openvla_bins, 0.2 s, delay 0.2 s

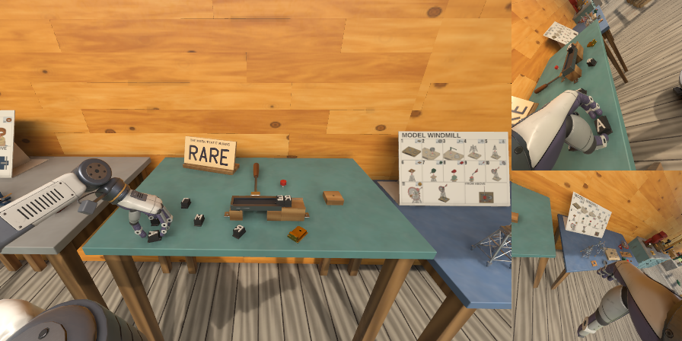R 475 69 190, 0 88 47, 67 -35 65, 96, tips 15 -12 123, 21 106 124, 4 106 125, -13 107 122, -28 104 102. L -299 178 632, 0 88 47, -96 12 -24, 37, tips 15 -20 124, 24 -72 126, 7 -72 125, -10 -40 66, -21 -39 60. Head 42 28. Camera 483, 0 -88 -47

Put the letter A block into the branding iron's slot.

128 128 128 128 128 128 255 128 128 128 128 128 128 128 128 128 128 128 128 128 128 128 128 128 128 128 128 128 60 128 125 128 128 131 128 128 130 128 128 128 128 128 128 128 128 128
